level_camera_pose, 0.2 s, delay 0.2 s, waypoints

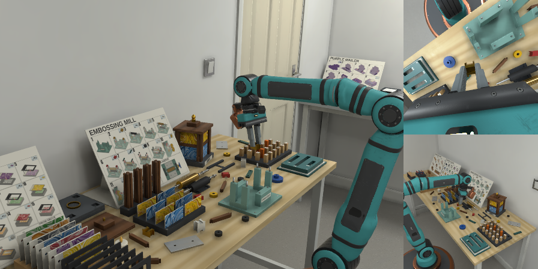R 220 571 1654, 17 97 -17, -80 4 -60, 21. Base. Camera 756, 1 31 95, 100 -2 0
R555643663517597483420504440021 B500500500

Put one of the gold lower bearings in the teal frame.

R561655647525595482441501419000
